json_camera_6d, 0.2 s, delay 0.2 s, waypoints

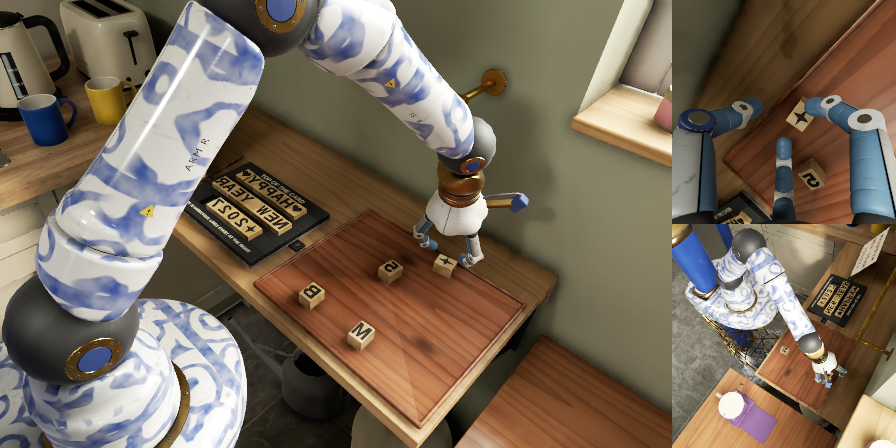R 200 33 811, 14 53 84, -53 76 -39, 48, tips 0 -32 146, 28 16 146, -28 16 147. Base. Camera 605, 4 -76 -65
{"arm": {"position": [0.200, 0.033, 0.811], "rotation": [0.838, 0.387, -0.384, -0.527, 0.755, -0.389], "gripper": 0.048, "thumb": [0.000, -0.032, 0.146], "index": [0.028, 0.016, 0.146], "middle": [-0.028, 0.016, 0.147]}, "base": [0.000, 0.000, 0.000]}

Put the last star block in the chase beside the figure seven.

{"arm": {"position": [0.199, 0.039, 0.815], "rotation": [0.839, 0.385, -0.384, -0.526, 0.757, -0.389], "gripper": 0.048, "thumb": [0.000, -0.032, 0.146], "index": [0.028, 0.016, 0.146], "middle": [-0.028, 0.016, 0.147]}, "base": [0.001, 0.000, 0.000]}
